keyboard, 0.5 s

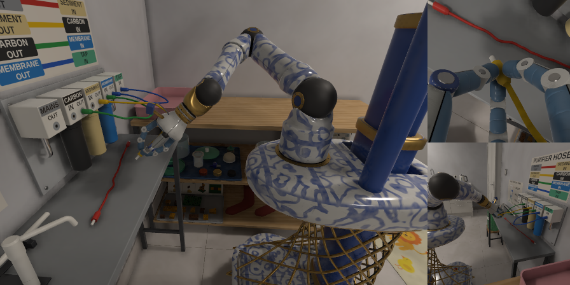R -200 322 566, -74 65 -15, -10 11 99, 8, tips 0 -8 145, 12 6 146, -12 6 146. Base. Camera 1226, 0 46 89, 100 -1 0

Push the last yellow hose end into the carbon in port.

> a21 r47 s24 k18 e19 j4 x8 thumb 0 -1 1 middle 1 0 -1
